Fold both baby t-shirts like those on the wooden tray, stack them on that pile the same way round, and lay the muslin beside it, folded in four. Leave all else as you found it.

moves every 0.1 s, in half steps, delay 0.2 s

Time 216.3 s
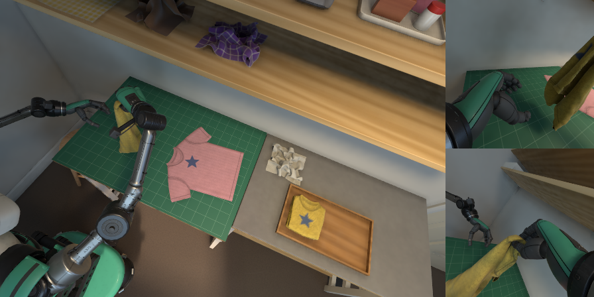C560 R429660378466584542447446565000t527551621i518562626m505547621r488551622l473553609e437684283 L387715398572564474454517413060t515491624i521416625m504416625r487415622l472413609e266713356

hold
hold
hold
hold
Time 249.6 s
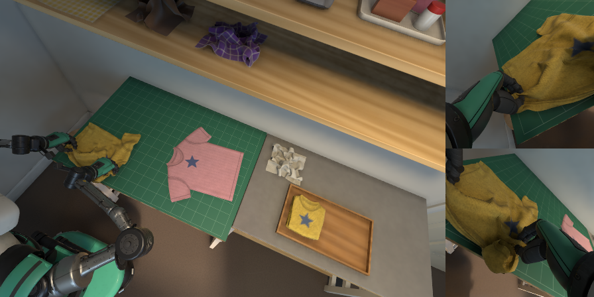C560 R393747348500600501535499594001t516545621i521561625m504561624r487557622l472559609e451698268 L346748374501600500456501410000t516453620i521438625m504439624r488443622l472442609e249707349

R521468497503502499500t502514494l500499500 L502470501503500499500r500501500
R527458496504502498500 L503460502506500499500
R531458496504500498500i499488496m500495498 L506456502506500499500
R533458500504500498500 L505456503504498498500
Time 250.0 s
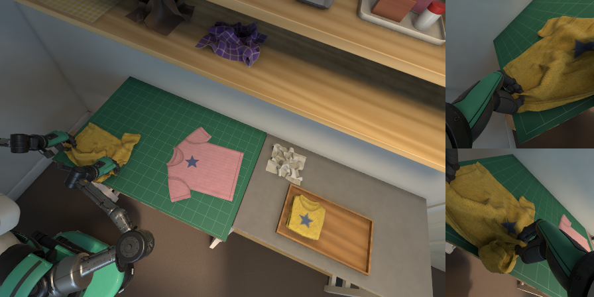C560 R396744347500600502536498593000t516545621i521560625m504561624r487557622l472559609e452698266 L346745374501600501456501410000t516453620i520439625m504440625r488444622l472442609e250706349

R534460503507498497500r500499500 L507458504505498496500
R533464505507498497500 L507462507507498497500
R530470505507498497500 L506466506507498497500
R524476506506498499500m500494498 L505474503507498497500
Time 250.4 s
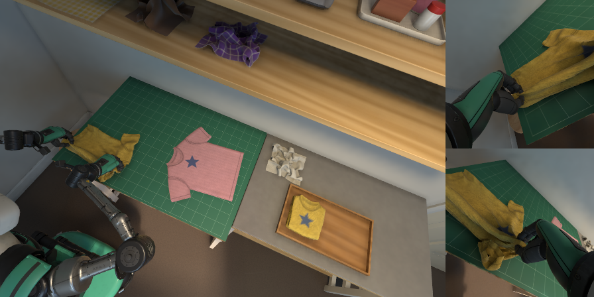C560 R403735347502600505535494594000t516545621i521561625m504561624r487557622l473558609e453697260 L348736375502600505457505410000t516453620i520439625m504440625r488444622l472442609e251703350

R514486504 L503486502
R504496501503500499500i499487495
R500500500t502515493
hold
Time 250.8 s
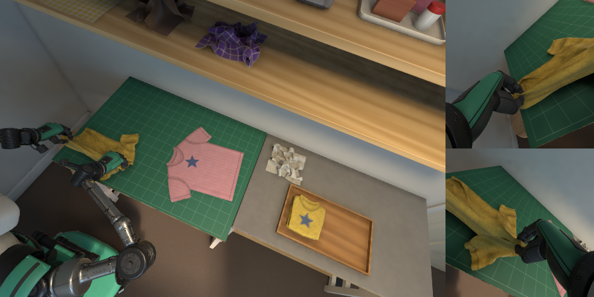C560 R408730349503600509534491594000t516545621i521561625m504560624r487556622l473558609e454697257 L349731376504600509458510410000t516453620i520439625m504440625r488444622l472442609e252702350

hold
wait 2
R506486506501498498500e498490496 L502484501503498499500e501488498
R513470513504496498500 L505470503506498499500e507484500
R517458518507494497500 L509458504507496497500e513480502
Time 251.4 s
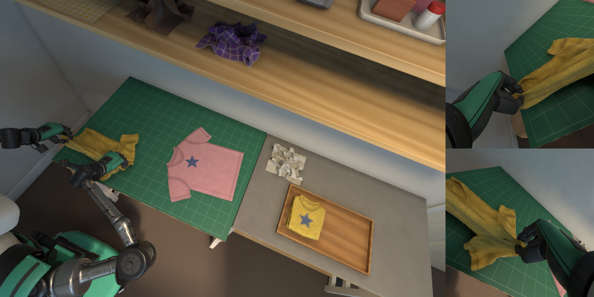C560 R408730349503599510534490594000t516545621i520561625m504560624r487556622l473558609e454697256 L349731376504600509458510410000t516453620i520439625m504440625r488444622l472442609e252702350

R519452519508494498500 L512452503507496497500
R522446524509492497500 L514446504509496497500t502487494
R525440528511492498500 L514440504510496495500
R525436528511492498500 L513436506512494496500
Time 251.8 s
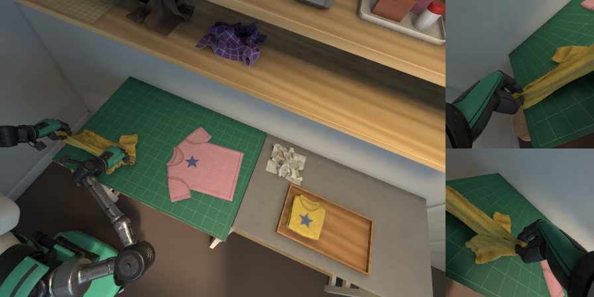C560 R411722352505599514530485594000t516545621i520561625m504560625r487556622l473558609e454695256 L351723378505599513461514409000t516453620i520439625m504440625r488444622l472442609e255698350

R526434529512490496500 L516432505512494496500
R530432531514490497500e494486501 L516430505512492496500e524466499
R530432531514490497500 L515428507513492494500e523462494
R528430530514490497500t502514494 L516428505513494494500
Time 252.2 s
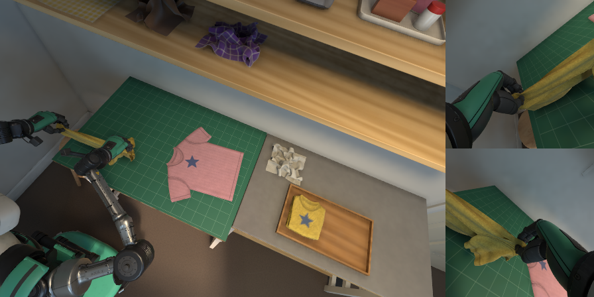C560 R416709359506597522523477595000t516546621i520561625m504560625r487556622l473558609e453694256 L354709379508597521465523409000t516453620i520439625m504440625r488444622l472442609e260693351

R528432530513492499500 L516434505512494496500l500501500
R527434532513492499500l500499500 L515434507512494496500
R526440529511492498500 L515438507511494498500
R522446524511492498500i500486495e492484509 L514442504511494498500
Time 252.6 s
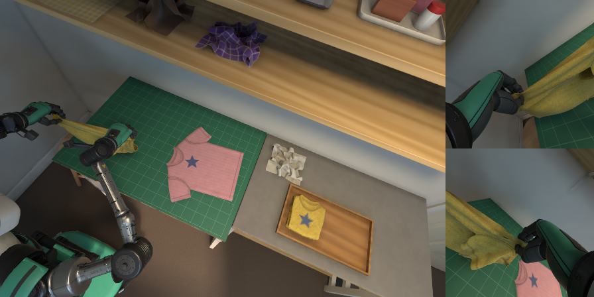C560 R422694366505595531516468594000t516546621i520561625m504560625r487556622l473558609e452691258 L358694381510595530470532410000t516453620i520439625m504440625r488444622l472442609e265686350

R522450521511494498500 L512450503509496497500
R519456519510494499500 L508456503509496497500
R514464516507494500500r500499500 L507464504508496498500
R508480510 L503478502
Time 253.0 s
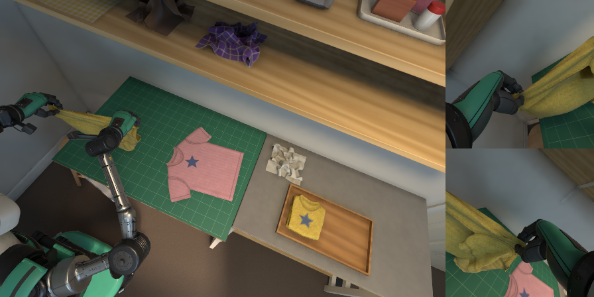C560 R428682372505592538510461592000t517546621i521562625m504560625r487556622l473558609e450688261 L361682382511592538475539412000t516453620i520439625m504440625r488444622l472443609e270681348

R505492503t501514494
hold
hold
Rt501514493i499485495
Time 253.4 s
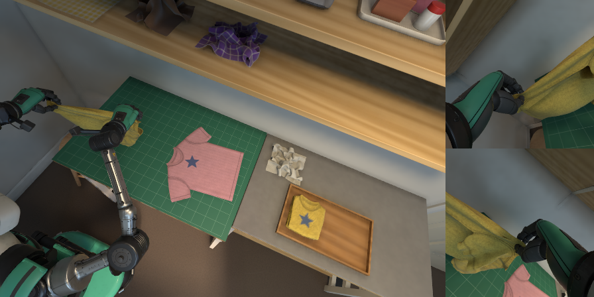C560 R429677374503591541508459591000t517546621i521562625m504560625r487556622l473557609e449688263 L362677383511591541476542413000t516453620i520439625m504440625r488444622l472443609e273679348

hold
Rm501493498
hold
hold
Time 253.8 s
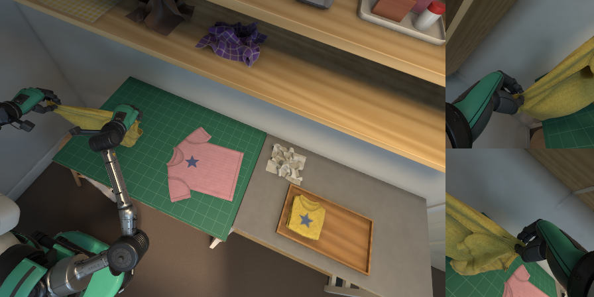C560 R430677374504591541508458591000t517547621i521562626m504561625r487556622l473557609e449688263 L362677383511591541477542413000t516453620i521439625m504440625r488444622l472443609e273679348

Rt501515493i499485495m500493497r500499500l500499500
hold
hold
Ri499484494
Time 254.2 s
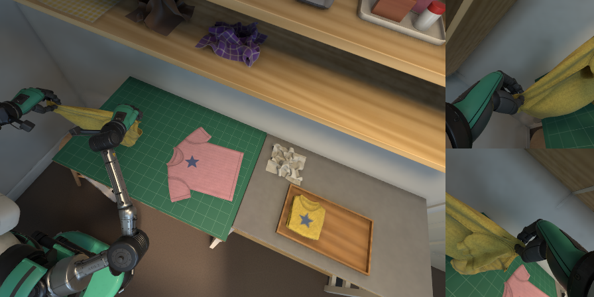C560 R430677374504591541508458591000t517546621i521562626m504560625r487555622l473557609e449688263 L362677383511591541477542413000t516453620i521439625m504440625r488444622l472443609e273679348

hold
hold
hold
hold
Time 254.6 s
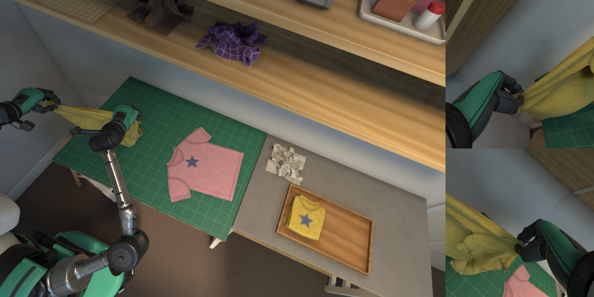C560 R430677374504591541508458591000t517546621i520561626m504560625r487555622l473557609e449688263 L362677383511591541477542413000t516453620i521439625m504440625r488444622l472443609e273679348

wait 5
R511504490 L510504492
R521508483498500499500 L521510485497498501500
R529512478497500501500 L529514481e525490497
R532514480497500501500 L532514480496496499500e527488496
R528518482497500501500 L528516482496496499500
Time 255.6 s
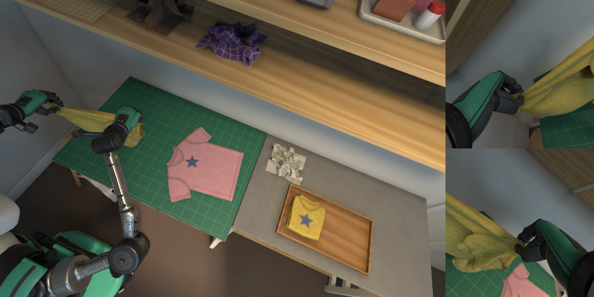C560 R432678372504591541508459591000t517546621i520561626m504560625r487555622l473557609e450689261 L365679381510591540477541412000t516453620i521439625m504440625r488444622l472443609e275678348

R525518487496500499500 L526520486494498501500
R516522494494500501500 L518524490496498502500
R509524501494500501500 L511524498494498501500
R502528511496500499500 L505528508
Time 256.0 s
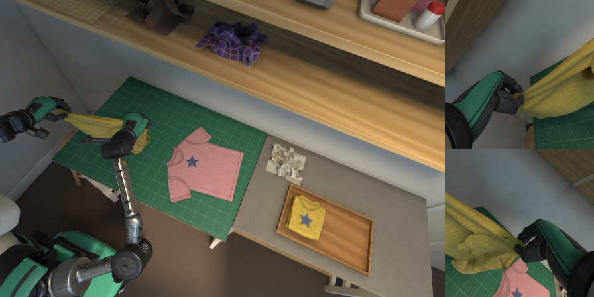C560 R438682369504592539508461592000t516546621i520561626m504560625r487555622l473557609e452691257 L371683378509592537479538410000t516453620i521439625m504440625r488444622l472443609e280677347

R503530521496500499500 L502530518496500499500
R503534533496500499500 L501534532494500501500
R506536542496500499500 L504536541
R507538548496500499500e489498531 L507538548497500501500
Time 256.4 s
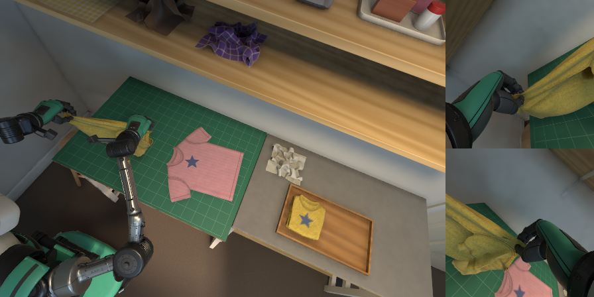C560 R439689372503594535508465593000t516546621i520561626m504560625r487555622l473557609e453693259 L372689380508594534479535409000t516453620i521439625m504440625r488444622l472443609e282679349

R507538548496500502500 L506538549494500501500
R504538545497500501500 L504538548494500501500
R505542544496502499500 L505540544496500499500
R506540542496502499500 L505540544496500499500
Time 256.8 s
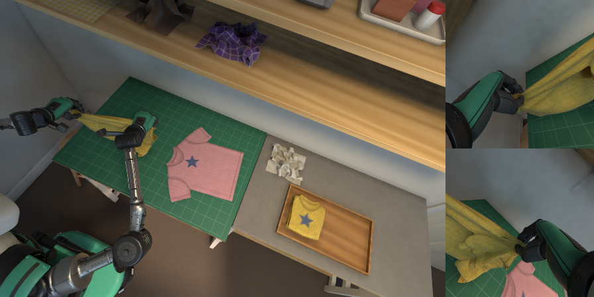C560 R440697382502595532508468594000t516546621i520561626m504560625r487555622l473557609e451693265 L373697390507595531479531407000t516453620i521439625m504440625r488444622l472443609e282684351

R505536539494500501500 L506540542494500501500e506516506
R504536538494500501500 L505538539e506514506
R505536537496500499500 L505536539497502501500e506516506
R505536537496500499500 L504534538494500501500
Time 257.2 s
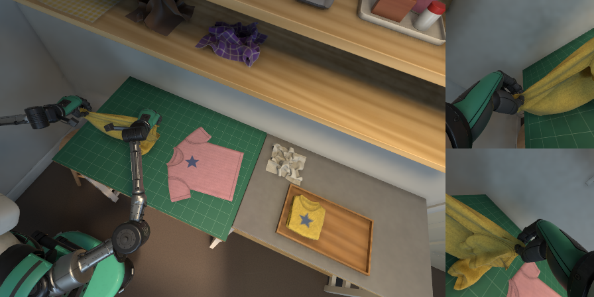C560 R441706390502596528509472596000t516546621i520561626m504560625r487555622l473557609e448695273 L374706399506596527479528406000t516453620i520439625m504440625r488444622l472443609e283688353

R505538537 L505536537494500501500
R505534537497500501500 L505536537
R504534534 L503534535498500499500
R503530533498500499500 L503532533497500501500
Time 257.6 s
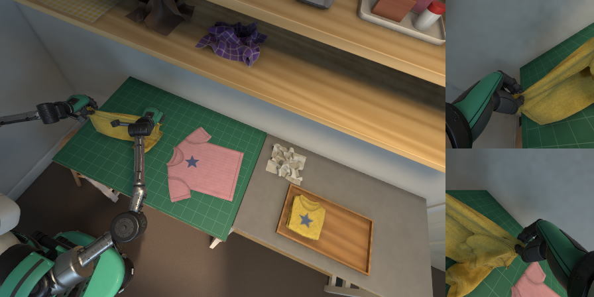C560 R443714398502597525509475597000t516546621i520561626m504560625r487555622l473557609e444697281 L376714407505597523478524405000t516453620i520439625m504440625r488444622l472443609e285692354

R504530531498500499500 L504530531
R503526528498500499500 L505528529498500499500
R504526527498502499500 L503526528498500499500
R504522524 L503522525
